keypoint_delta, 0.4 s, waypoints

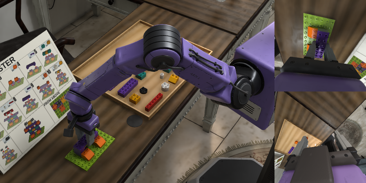R 310 767 1538, 0 100 0, 98 0 21, 94. L -173 1024 791, -1 100 0, -84 -1 55, 30. Camera 1069, 0 71 70, 100 0 0

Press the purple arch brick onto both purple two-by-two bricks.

R496500500500500499500499499 L500501499492500506511500494
